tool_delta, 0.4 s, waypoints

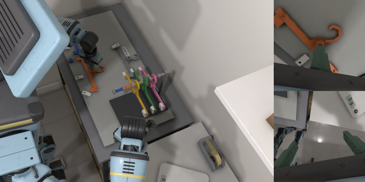R 50 991 335, -1 100 0, 77 1 -64, 110. L -144 1227 875, 0 100 1, 90 0 -44, 0. Base. Camera 2072, 7 86 51, 100 -8 0

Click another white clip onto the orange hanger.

R500500501 L444468495499500554537 B500500500
